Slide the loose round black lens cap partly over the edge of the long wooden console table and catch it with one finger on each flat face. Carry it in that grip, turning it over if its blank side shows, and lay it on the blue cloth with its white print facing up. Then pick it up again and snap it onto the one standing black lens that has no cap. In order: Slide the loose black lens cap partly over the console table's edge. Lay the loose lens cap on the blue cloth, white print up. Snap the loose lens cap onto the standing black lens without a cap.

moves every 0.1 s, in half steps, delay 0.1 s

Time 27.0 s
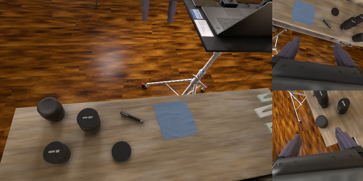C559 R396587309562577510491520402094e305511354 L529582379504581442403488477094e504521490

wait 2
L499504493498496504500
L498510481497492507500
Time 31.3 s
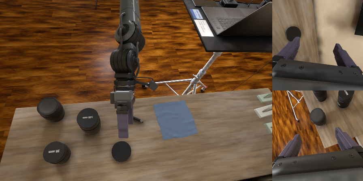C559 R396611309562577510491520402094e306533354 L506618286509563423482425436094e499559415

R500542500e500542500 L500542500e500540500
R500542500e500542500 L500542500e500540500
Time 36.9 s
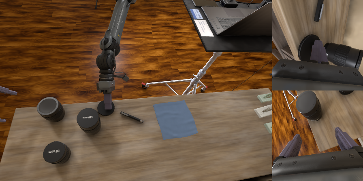C559 R397637309562577510491520402094e305561354 L485661323510561421482423438000e497594449

L487516527
hold
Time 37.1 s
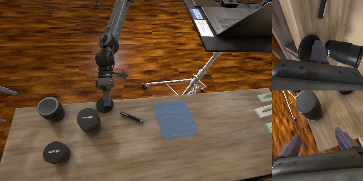C559 R396637309562577510491520402094e305561354 L483661326509561421482423438000e497593452

hold
L492516516
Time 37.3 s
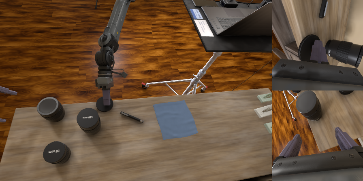C559 R397637309562577510491520402094e305561354 L483661327510561421482423438000e497593452

L492516521
hold
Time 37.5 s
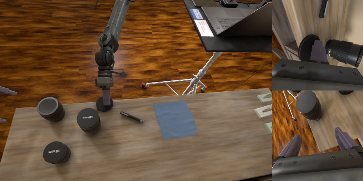C559 R397637309562577510491520402094e305561354 L483661327509561421482423438000e497593452

L493512514
L493498514
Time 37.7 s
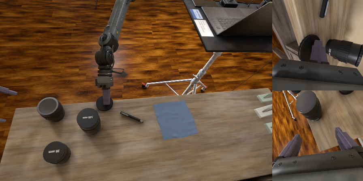C559 R396637309562577510491520402094e305561354 L483661328509561421482423438000e497593453

L493480514502500501534
L494470517489498504500
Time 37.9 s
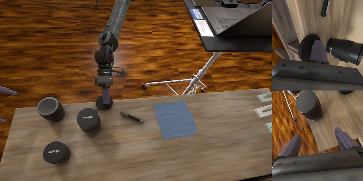C559 R396637309562577510491520402094e305561354 L482660330509562422482424437000e498593453

L491472522478496505500
L489486532471496506500
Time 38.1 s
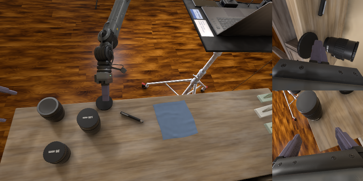C559 R396637309562577510491520402094e305561354 L482657331509558419484420442000e499592456

L487496536468496507500
L487500536465494508500
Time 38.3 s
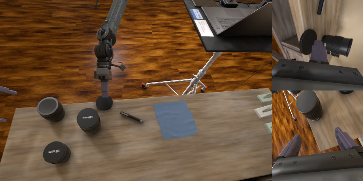C559 R396637309562577510491520402094e305561354 L480656335509548413487414451000e497592461

L488504534465494508500
L490508531468494507500
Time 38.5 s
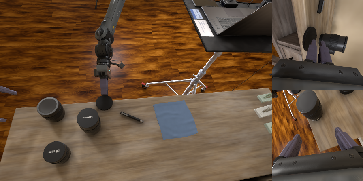C559 R396637309562577510491520402094e305561354 L479656339510536407490408463019e494592465

L494514526468494507500
L496522518465494508500
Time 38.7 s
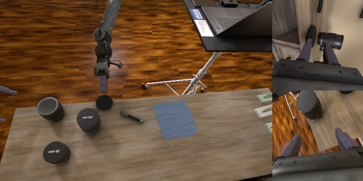C559 R396637309562577510491520402094e305561354 L478657343512522403494403477034e487595467

L496528513468494507500
L497530505472496507500
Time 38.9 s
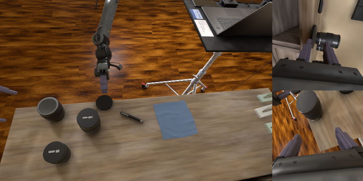C559 R396637309562577510491520402094e305561354 L478660344513513402497401487034e483596467

L499530502478496505500
L500518500488498503500
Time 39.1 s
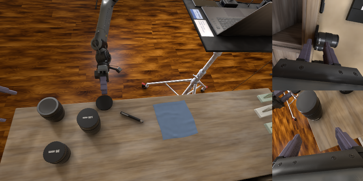C559 R396637309562578510491520402094e305561354 L478663345514503401499400497034e477599463

hold
hold
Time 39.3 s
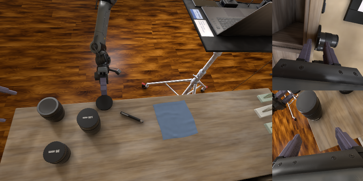C559 R396637309562578510491520402094e305561354 L477665345514500401500400500034e473601460

hold
L501500480500498500500
